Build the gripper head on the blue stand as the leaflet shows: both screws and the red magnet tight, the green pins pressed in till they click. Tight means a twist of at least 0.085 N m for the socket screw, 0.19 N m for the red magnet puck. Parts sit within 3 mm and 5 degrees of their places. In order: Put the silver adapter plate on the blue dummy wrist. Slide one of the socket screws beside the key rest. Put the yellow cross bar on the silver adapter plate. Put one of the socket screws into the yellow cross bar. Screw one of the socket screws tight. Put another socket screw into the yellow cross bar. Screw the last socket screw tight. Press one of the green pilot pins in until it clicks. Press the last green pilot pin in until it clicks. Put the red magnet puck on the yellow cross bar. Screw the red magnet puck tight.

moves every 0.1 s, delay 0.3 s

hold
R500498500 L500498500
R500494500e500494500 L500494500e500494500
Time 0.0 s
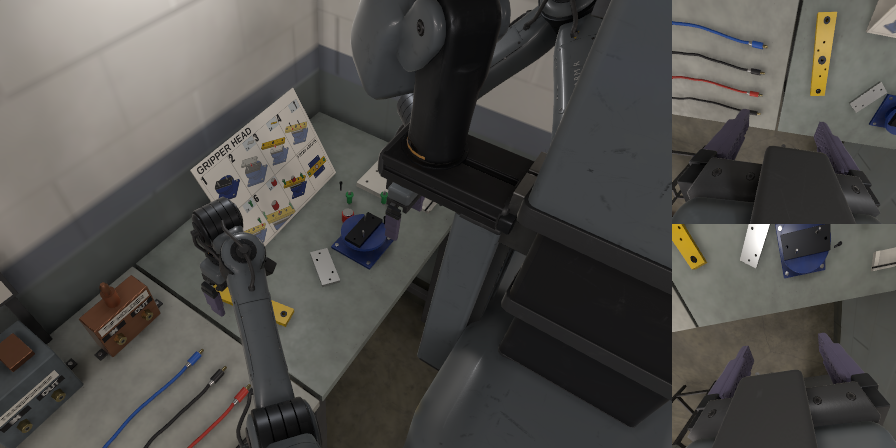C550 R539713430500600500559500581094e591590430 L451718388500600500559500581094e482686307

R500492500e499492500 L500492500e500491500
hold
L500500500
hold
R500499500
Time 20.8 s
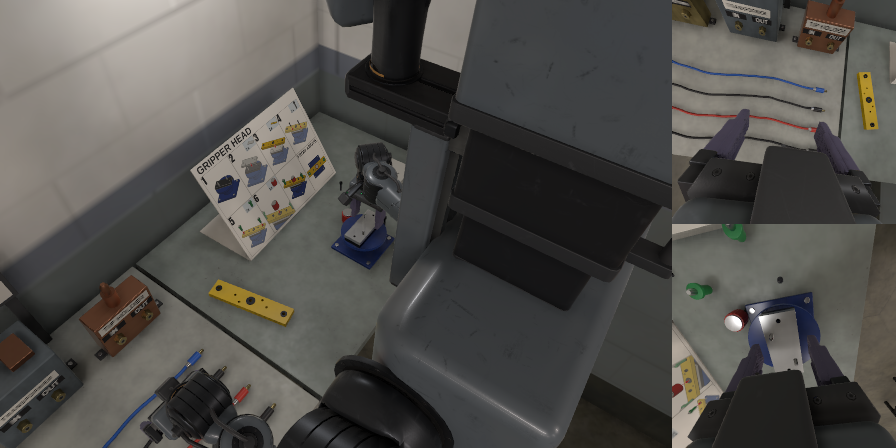C550 R523756473500600500581500441064e566705394 L429720332454583533559500581094e515703255

R521521522
R513521513
R505517505
R501510500
hold
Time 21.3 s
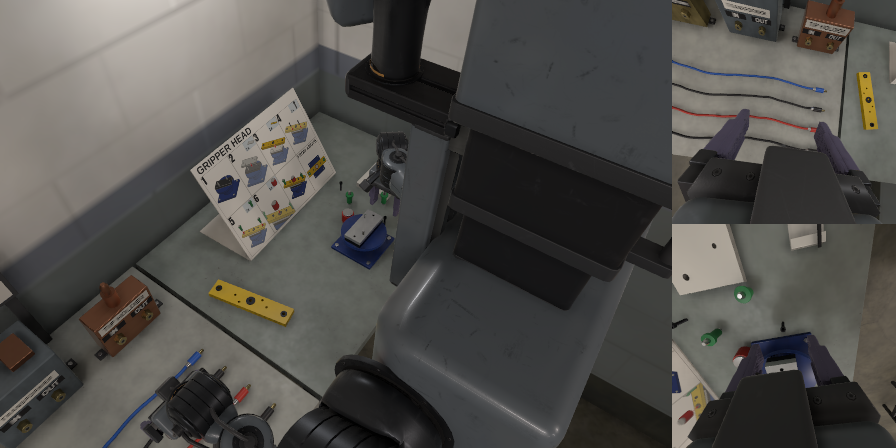C550 R537762487500600499581500441064e564703402 L429720333454583533559500581094e515703255

hold
R499501500501500500460
R499508501501500500460
R499516501500500500460
R500519500
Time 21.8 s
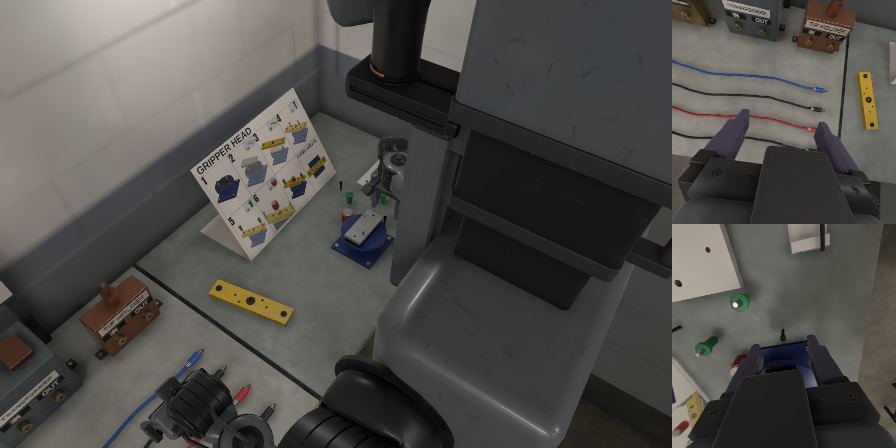C550 R537765487500600500581500441064e564703401 L429720333454583533559500581094e515703254

R500517500
R500511500500500500468
hold
hold
hold
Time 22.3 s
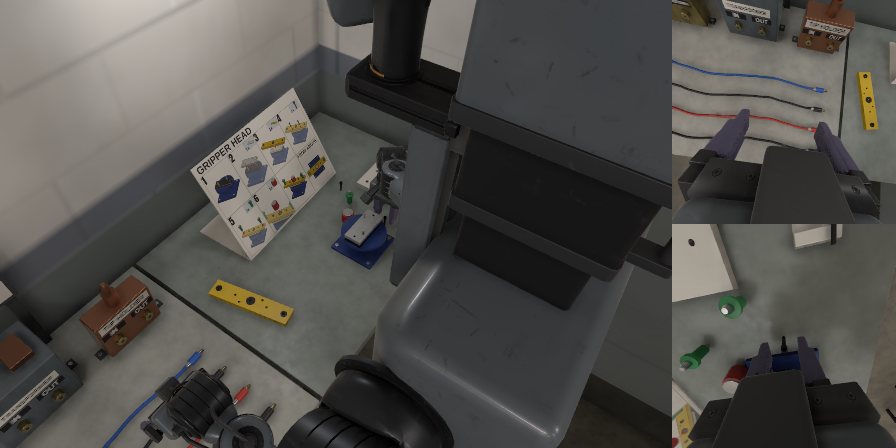C550 R536774487500600500581500441024e561703402 L429720332454583533559500581094e515703254

hold
hold
hold
R500500500500500500479
hold
hold
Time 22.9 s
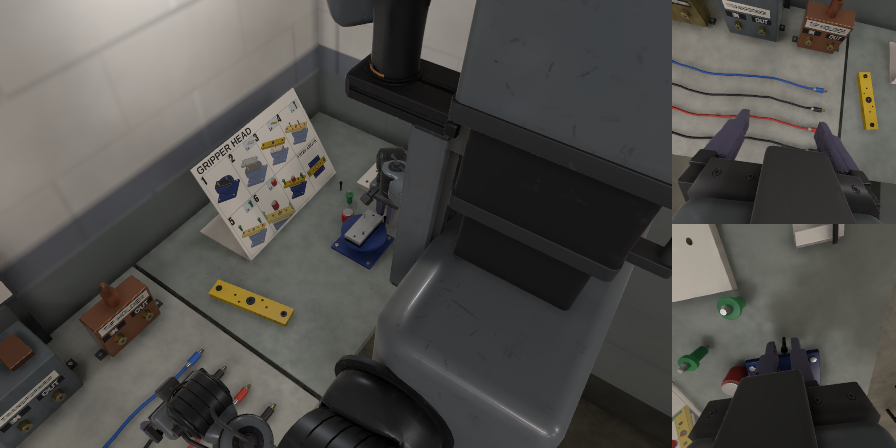C550 R537774487500600500581500441021e561703402 L429720333454583533559500581094e515703255

hold
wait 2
R505492501
R513486502
R528491504
R538501505500500499500
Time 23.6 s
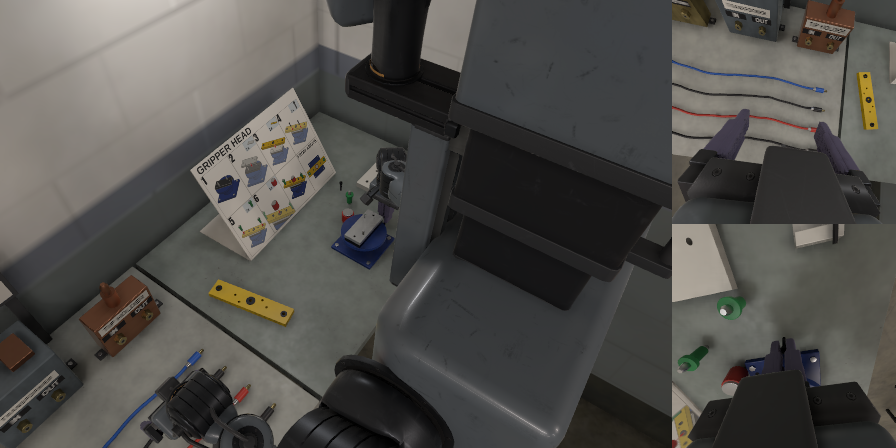C550 R537772487500600500581500441008e562703402 L429720332454583533559500581094e515703255

R532508504
R519511502
R508507501
hold
R500501500
